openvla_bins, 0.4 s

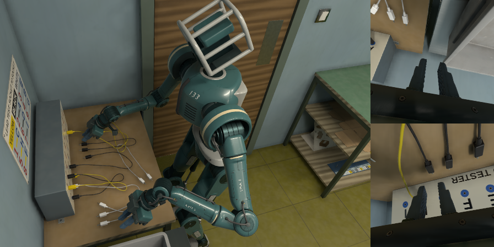R -497 66 1464, -74 54 41, 16 73 -67, 22. L -224 353 1063, -70 63 32, 32 69 -66, 22. Base. Camera 1176, 8 -71 -70

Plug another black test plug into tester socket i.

129 129 130 127 128 123 51 128 128 128 128 128 128 51 128 128 128
